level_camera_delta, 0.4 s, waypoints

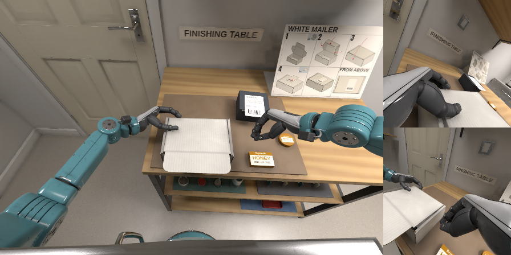R 199 455 295, -46 88 -9, -21 -1 98, 0, tips 15 42 123, 21 52 125, 4 49 125. L -57 512 392, 94 29 -16, -15 -7 -99, 46, tips 20 -18 124, 21 -76 125, 4 -82 125. Base. Camera 1407, 0 81 58, 100 0 0

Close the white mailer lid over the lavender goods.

R500501500499497498500t501502499i500498499m500500500 L500502500502500500519t491514499i500492500m500497500 B500500500
